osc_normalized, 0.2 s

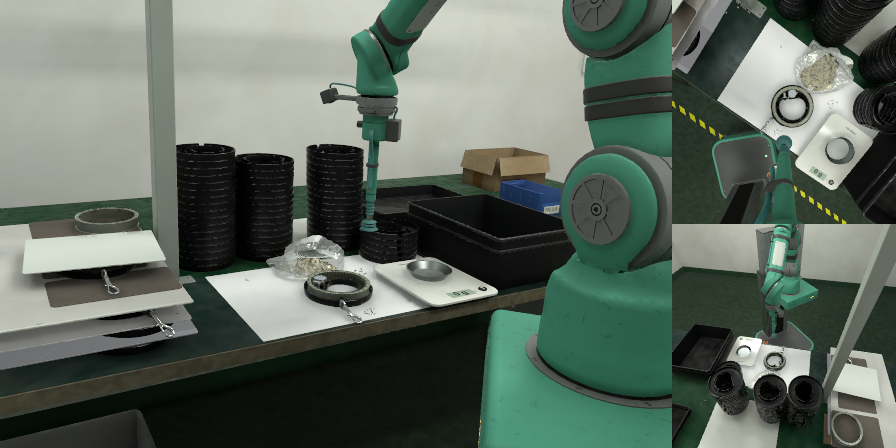R 410 -375 151, -1 -1 -100, 0 -100 1, 40. Camera 205 650 467, 24 -93 -28, -96 -27 5

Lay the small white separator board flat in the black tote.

[0.264, 0.139, 0.049, 0.000, 0.000, 0.000, -1.00]
